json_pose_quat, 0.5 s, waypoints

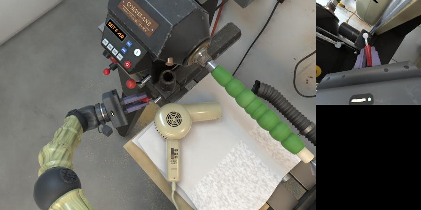R 620 115 908, 36 -93 6, -64 -30 -71, 17. Camera 338 53 1782, 29 2 -96, 5 -100 -1
{"arm": {"position": [0.620, 0.115, 0.908], "rotation": [0.150, 0.375, -0.574, 0.712], "gripper": 0.017}}

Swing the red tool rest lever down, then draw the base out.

{"arm": {"position": [0.614, 0.103, 0.899], "rotation": [0.237, 0.421, -0.494, 0.723], "gripper": 0.000}}
